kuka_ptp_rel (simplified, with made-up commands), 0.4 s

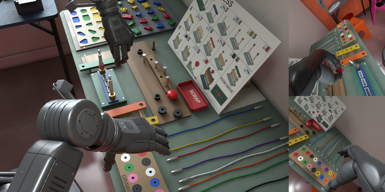R joints 126 73 -94 128 -96 74 -137, 439 -256 246, 0 0 -100, 97 25 0, 96, tips 15 -12 123, 21 106 124, 4 106 125, -13 107 122, -28 104 102. L joints 117 52 -104 105 117 -53 -31, 487 143 168, 0 0 -100, -25 97 0, 12, tips 15 -33 124, 24 -60 125, 6 -60 125, -10 -42 56, -22 -42 51. Torso joints 174. Camera 377 -574 784, 18 64 -74, 96 -28 -1

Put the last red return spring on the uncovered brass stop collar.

L: PTP_REL {A1 -0.14, A2 -1.40, A3 0.53, A4 5.98, A5 -2.43, A6 2.24, A7 4.04}
L: GRIP(0.0)
